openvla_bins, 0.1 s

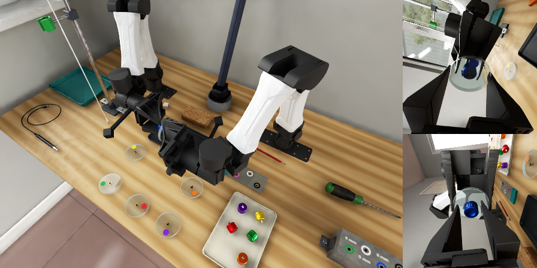R -119 -17 609, 84 42 -35, -5 69 72, 40. L -93 -12 607, -84 -41 36, 6 58 81, 69. Camera 634, -1 -64 -77

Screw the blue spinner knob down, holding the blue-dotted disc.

128 128 128 112 121 134 136 128 129 128 146 137 120 199
